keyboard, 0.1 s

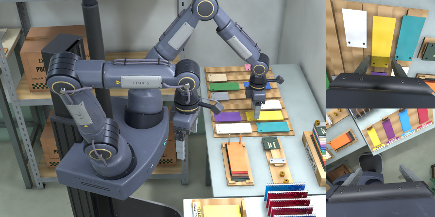R 36 856 966, 0 100 0, -34 0 -94, 110. L 334 1139 1462, 0 100 0, 1 0 -100, 64. Base. Camera 1170, -2 61 80, 100 4 0

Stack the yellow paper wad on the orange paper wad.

L> d1 f6
